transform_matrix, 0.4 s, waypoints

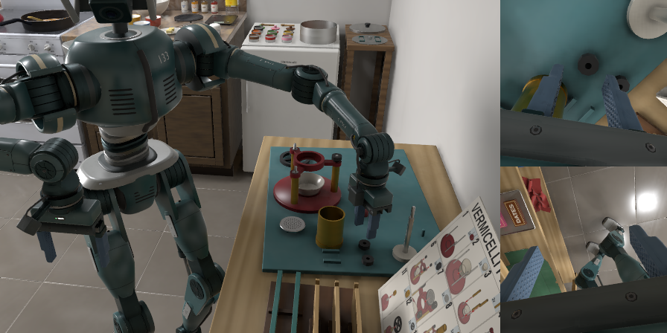R 404 -312 1013, 0 -1 -100, -72 -69 1, 96. L 615 279 922, 0 0 -100, 94 -34 0, 44. Base. Camera 1151 -480 1608, -68 53 -50, 62 78 -1
right matrix: 0.693 -0.721 0.003 0.404 -0.721 -0.693 -0.014 -0.312 0.012 0.008 -1.000 1.013; gripper: 0.096
left matrix: 0.338 0.941 0.001 0.615 0.941 -0.338 0.001 0.279 0.002 0.001 -1.000 0.922; gripper: 0.044
base: 0.000 0.000 0.000

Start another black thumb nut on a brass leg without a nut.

right matrix: 0.693 -0.721 0.003 0.404 -0.721 -0.693 -0.013 -0.312 0.011 0.008 -1.000 1.013
left matrix: 0.271 0.963 0.008 0.621 0.963 -0.271 0.004 0.277 0.006 0.007 -1.000 0.877
